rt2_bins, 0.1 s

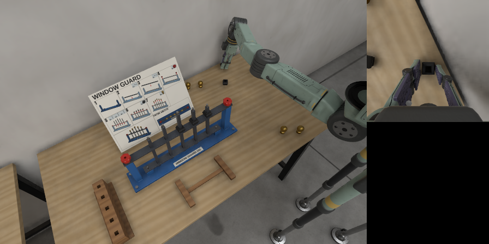R 922 -179 26, 15 21 -97, 81 -59 0, 35. Base. Camera 233 650 874, 50 -34 -80, -66 -75 -9

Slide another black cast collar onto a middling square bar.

0 128 128 128 128 128 128 254 128 128 128
